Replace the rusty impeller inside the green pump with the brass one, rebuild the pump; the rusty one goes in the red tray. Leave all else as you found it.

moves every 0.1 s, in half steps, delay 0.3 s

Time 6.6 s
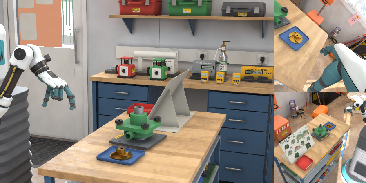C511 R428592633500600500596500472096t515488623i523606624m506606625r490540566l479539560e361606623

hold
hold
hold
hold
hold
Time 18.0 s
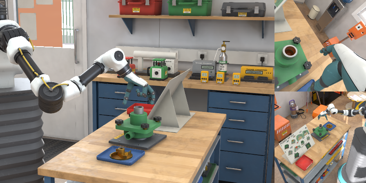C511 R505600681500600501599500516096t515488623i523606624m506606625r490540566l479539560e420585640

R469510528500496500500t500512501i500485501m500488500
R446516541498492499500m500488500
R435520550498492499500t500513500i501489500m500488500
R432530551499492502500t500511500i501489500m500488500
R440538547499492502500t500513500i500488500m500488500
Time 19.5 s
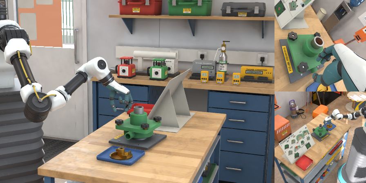C511 R485611692500600500597500524034t515522624i524570626m506571625r490540566l479539560e406595640

R502542511
R501556511l500500501
R501560511
R501554509r500500499
R499544508498500499500
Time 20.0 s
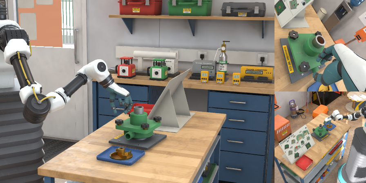C511 R485614692500600500597500524030t515524624i524569626m506570625r490540567l479539559e404597642

R482526515
R466510531
R470502557
R483504581
R506504570i500486498m501496499
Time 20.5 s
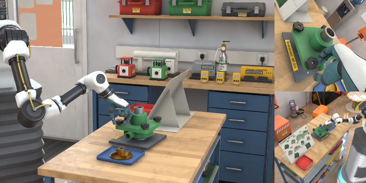C511 R484626693500600500597500524031t515524624i524571626m506570625r490540566l479539560e397604648

R528502537m501490498
R539500484i500499500
R535502446i500502501m500501500
R523506427
R505510436i500501500m499508501
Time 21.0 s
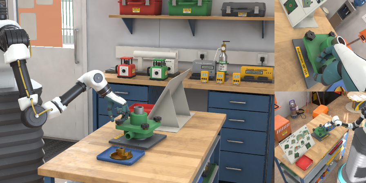C511 R483626705500600499597500524029t515524624i524568625m506569625r490540566l479539560e395613670

R479506480t494506499
R458498530t498502500m500501500
R462496569m500499500
R479498588t501500500
R508500570i500487498
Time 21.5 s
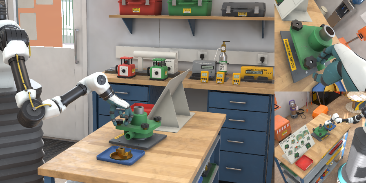C511 R485627691500600500597500524032t515523624i524570626m506571625r490540566l479539560e397603647

R531502534i500495499m501489498
R543502481i500499500m500496499
R536504445m500499500
R521508427i500501500m499508501
R504510434t494501499i500501500m499509501
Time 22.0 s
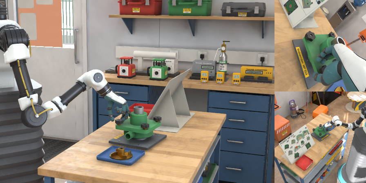C511 R483626705500600499597500524030t515524624i524568625m506570625r490540566l479539560e395613671

R479506480t493506499m499504501
R458498530t498502499m500500501
R462496569t500500501m500499500
R479498586t501500500
R508502570i500487499m501496499
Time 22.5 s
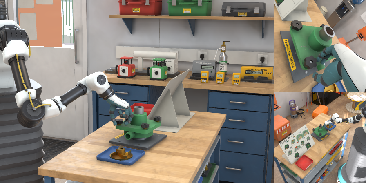C511 R485626691500600500597500524032t515524624i524570625m506571625r490540566l479539560e397603647

R531504534m501489498
R541502480i500499500m500496499
R536502445
R521506427m499507501
R505510436i500501500m499508501
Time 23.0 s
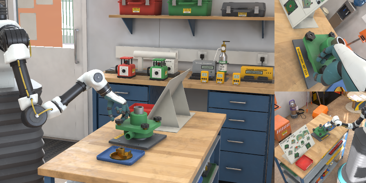C511 R483626705500600499597500524030t515524624i524568625m506570626r490540566l479539560e395613671

R479506482t494506500m500504501
R458500530t498501500m500501500
R462496569t500500501m500499500
R479498586t501500500
R508502570t501500500i500487499
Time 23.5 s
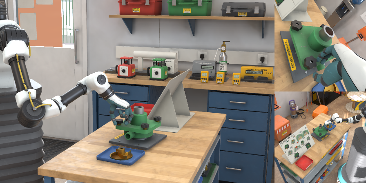C511 R485626692500600500597500524031t515524624i524570625m506571625r490540566l479539560e398603647

R530504531i500495499m501489498
R541502480i500499500m500496499
R535502446i500501500m500499500
R522506429m499507501
R505510436t494502499m499508501
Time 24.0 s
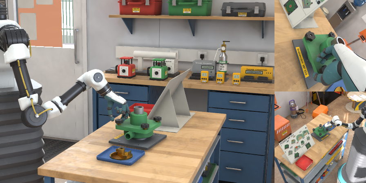C511 R483625705500600499597500524030t515524625i524569625m506570625r490540566l479539560e395613670

R479506482t494506499m500503501
R458500530t498502500
R462496567t500500501m500499500
R479498586t501500500
R507500572t501500500i500487499
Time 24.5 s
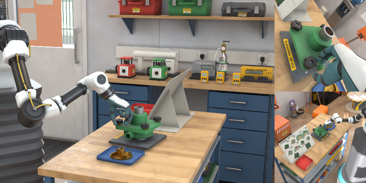C511 R485626692500600500597500524031t515524624i524569625m506571625r490540566l479539560e398603647

R529502533m501489497
R541502480i500499500m500495499
R536504445i500501500m500499500
R520508429m499507502
R504510438i500501500m499508502
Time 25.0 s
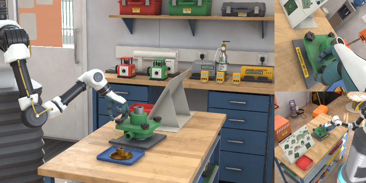C511 R483625705500600499597500524030t515524625i524568625m506570625r490540566l479539560e395613670

R479504482t494506499m500503501
R458498530t499502499
R462498567
R481500587t501499500
R506502570i500487498
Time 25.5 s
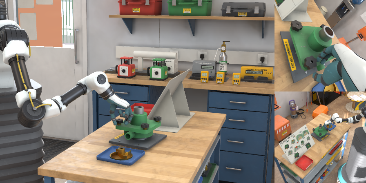C511 R485626692500600500597500524031t515524625i524569625m506571626r490540566l479539560e398603647

R529504533m501490497
R540502482i500499500m500496499
R535502446i500501501
R522506429m499507502
R504508438t495503500i500501500m499507501
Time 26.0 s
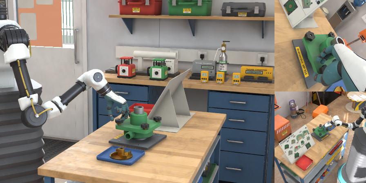C511 R482625705500600499597500524031t515523624i524568625m506571626r490540566l479539560e395613670

R478504484t495506499m500503500
R456500529t499502500
R462498567m500499500
R482500585i500494499
R507502572i500486499
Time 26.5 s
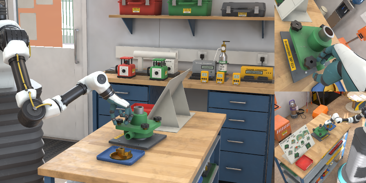C511 R485626692500600500597500524032t515523625i524570625m506571625r490540566l479539560e398603647

R528504535i500494499m501490498
R540502482i500499500
R535502446m500499500
R520506435m499507502
R504508446i500501500m499507501
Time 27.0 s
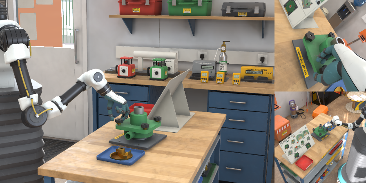C511 R482625705500600499597500524030t515524625i524568625m506570625r490540566l479539560e395613670

R498504474t495506499m500503500
Rt499502499m500501500
R497498509m500499500
hold
hold
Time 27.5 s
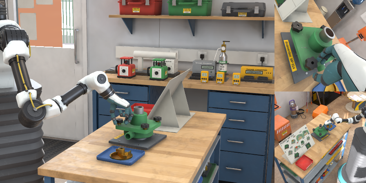C511 R486626692500600500597500524031t515524625i524569625m506571625r490540566l479539560e399603648

hold
hold
R504502506
R504502506
hold
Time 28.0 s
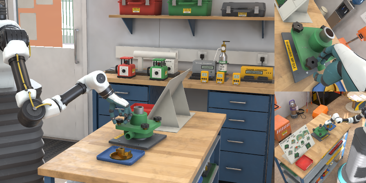C511 R485625692500600500597500524030t514524624i524569625m506570625r490540566l479539560e398603647

R502502507
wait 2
R483502518
R466502533
R468502557
R482502578
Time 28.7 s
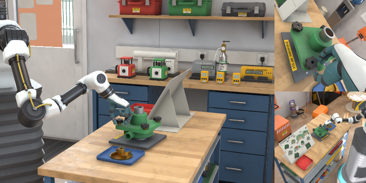C511 R485625692500600500597500524030t514524624i524569625m506570625r490540566l479539560e398603647

R505504572i500486498
R526504541i500493499m501490498
R540502488i500499500
R537502447i500502501m500499500
R523506426m499507502
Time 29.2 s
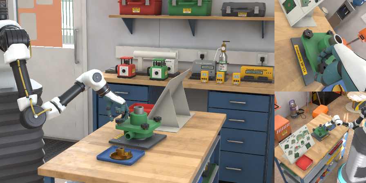C511 R481625704500600500597500524032t515524624i524570625m506573626r490540566l479539560e394613669

R506508432t494502500m499508502
R480506478t494507500
R457500528t499502500m500501500
R461498565
R478498583
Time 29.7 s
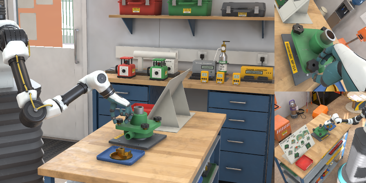C511 R486625692500600499597500524032t516522624i524570626m506569625r490540566l479539560e399604649

R505500572t501499500i501487498m501498499
R528504541m501490498
R542504489i500499500
R538504450m500499500
R523506427
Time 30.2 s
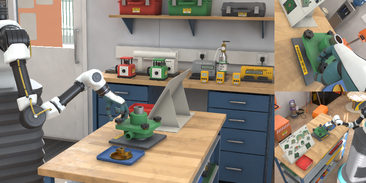C511 R481625704500600500597500524032t515524624i524570626m506573626r490540566l479539560e394613668

R508508433i500501500m499508502
R482504477t498506499m499504501
R458498524t499502500m500501500
R458498562t500501500
R475500580
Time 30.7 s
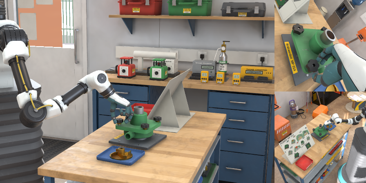C511 R486625693500600499597500524032t515522625i524569625m506569625r490540566l479539560e399604649

R499504552i499488499m500498500
R519506500i499493499m500489498
R527504469i500498500m500492498
R518504479i500501500m500492498
hold
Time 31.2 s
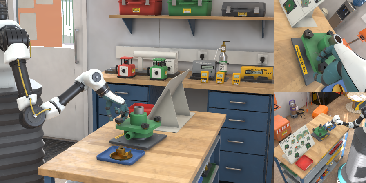C511 R480625703500600500597500524034t515524624i524571626m507575626r490540566l479539560e394612666

Rt500501500i499498500
Rt501520495i499489498m499491497r500500498l500500498
Rt503536487i498482495m499484494r500500497l501500497
Rt505542480i498478492m499480491r500500497
Rt504538483i497480493m499481492r500500497l501501497
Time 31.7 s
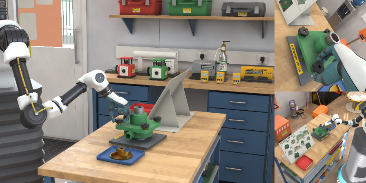C511 R484625699500600500597500524032t515523625i524570626m507570625r490540566l479539560e397609659

R502500505500488500500t503534486i497481494m499481493r500500497
R504500506500474500500t502531488i497483495m499484494r500500497l500500498
R502498505500464500500t501526491i499485496m500486495r500500497l500500498
R502496505500460500500t499520494i499489497m500490497l500500498
R504496508500460500500t496515496i499491498m500493498r500501497l500501498
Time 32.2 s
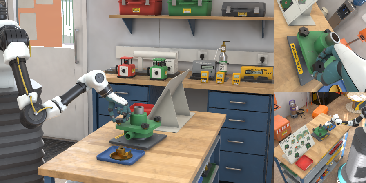C511 R483625699500600500596500527027t516527624i523568625m506569625r490540561l479540556e397608657

R501494509500460500500t493511497i499492498m500495498l500501498
R501492511500470500500t491510498i500493499m501497499l500501498
Rt496512497i500493498m500494498r499501499
R504502508500496500500t501517495i499491498m500490497l500501499
R504504506t503518495r500502499
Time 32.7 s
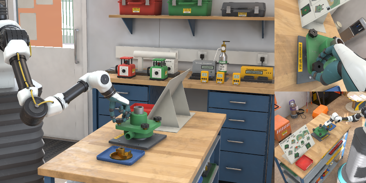C511 R484624698500600500583500556028t517525625i524569626m506569625r490541557l479541553e402599643

Rt503519495
R504498508t503520494i498491497m499489496
R504482508
R500470513498496499500t503521494
R487478527498486499500t503522494i499489498m500488496
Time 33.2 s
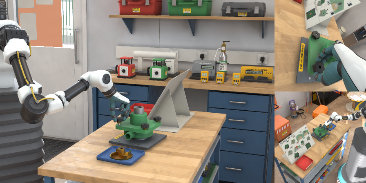C511 R483624698500600500579500561028t513525624i524567625m507570626r490543556l478542551e403596640

R470498545500476500500t504523493i499489497
R458526555500468500500
R453548558500464500500t503522493
R452562560500462500500
R453566558500462500500
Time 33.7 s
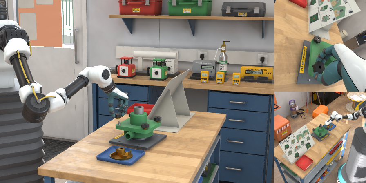C511 R480619702500600500573500568028t514526624i524567625m506569625r490543556l478542551e404596641

R455570559500462500500
R459570552500466500500
R469568540500474500500t504523493i498489497
R480560527498484499500
R491546514
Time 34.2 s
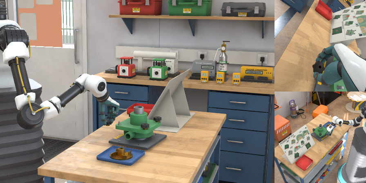C511 R468634715500600500548500588028t514526624i525567625m506569625r490543556l478542551e394610657

R497530508500498500500t502515496i499493498m500492497
R501516504t500504500i500498500m500498500
Rt499499500i500501500m500502500
Rt499497500i500504500m500504500
Rt500494500i500507500m500507500r500500501l500500501
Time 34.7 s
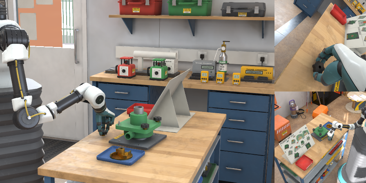C511 R463647720501600500535500594028t515525624i524567625m506569625r490543556l478542551e387614667

Rt500493500i499507500m500506500r500500503l501498503
Rt500496500m500503500r500499503l501497504
Rt500499500r500498506l500499504
Rr499499504l500499503
Rr499500504
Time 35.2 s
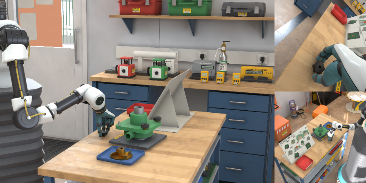C511 R463648720500600500535500594041t515519625i525574625m507576626r490543557l478541552e387614667

Ri500499500r500500502l500500502
Rr500500502
Rr500500502l501500502
hold
Rr500499501
Rr500499501l500500501
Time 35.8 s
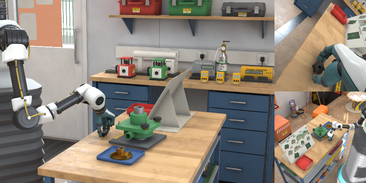C511 R463647721500600500535500594043t515518625i524576625m507576626r490541565l478539558e387614667

R500500506
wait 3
R501478504
R503452503t500505500i500495500m500495500
R518426491498506499500
R534416480500512500500t500505500i500495500m500495500
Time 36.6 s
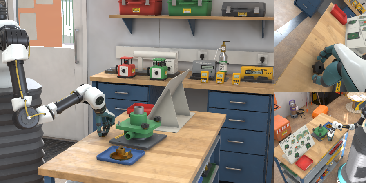C511 R463647721500600500535500594043t515518625i524575625m507576626r490540566l478539560e387614667

R552414465500520500500t501510498i499495499m500495498r500500499l500500499
R564422456500524500500t500501500i500499500m500499500r501500500l501500500
R571428454500526500500t500499500m500499500r500500501
R572428455500526500500m500501501r500500501
R573428453500526500500
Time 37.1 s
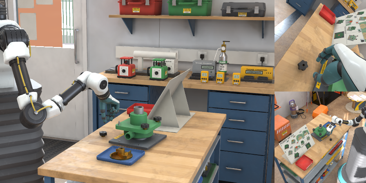C511 R470628714501600500545500589027t515527624i523568625m507569624r490540566l478539559e397608657

R574430451500526500500
R579442447500528500500
R583462444500530500500
R586496440498532499500
R586524439498532499500
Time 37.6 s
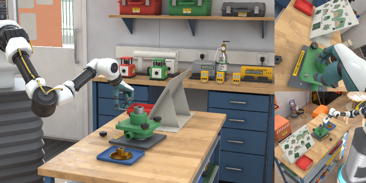C511 R488609700500600500564500577031t515524624i524569625m507570625r490540567l479539560e414589638

R579546440498530499500
R574550443498528499500
R558544459498522499500
R541532474498514499500
R518518489498506499500
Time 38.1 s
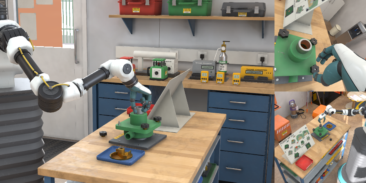C511 R509611684500600500582500557031t515524624i524569625m507570625r490540567l479539560e420584638

hold
hold
hold
R502502507
R502512507
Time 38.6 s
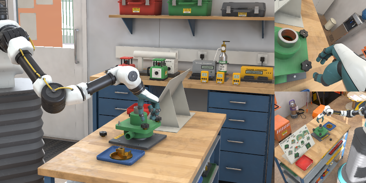C511 R516617678500600500587500549031t515524624i524569625m507570625r490540567l479539560e421586643

R502532507500500500500
R502546505
R502548505
R489536509
R468520512
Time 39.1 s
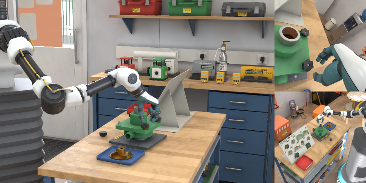C511 R516621678500600500587500549031t515524624i524569625m507570625r490540567l479539560e421587644

R456504531
R456502561
R475504572i500488499
R505504561i500489498m501490498
R537502521i500498499m500492498
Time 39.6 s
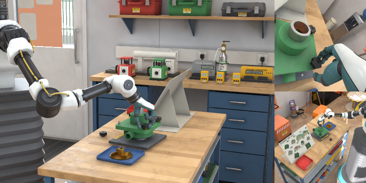C511 R511626681501600499588499548039t515524624i524580626m506575626r490540567l479539560e416590643

R555502476i500501500m500498499
R547502444m500501500
R524500430t495503500
R495502446499500497500t491509499i500501500
R464502488t492510498
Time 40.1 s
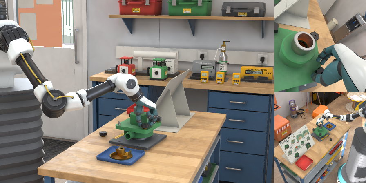C511 R515626687499600500587500549035t525519625i524569625m506569625r490540567l479539560e420595655

R448500535t498503499
R451498570t499500500
R474500578i501489499
R504502563i500489499m501491499
R537502521i500498500m500492499
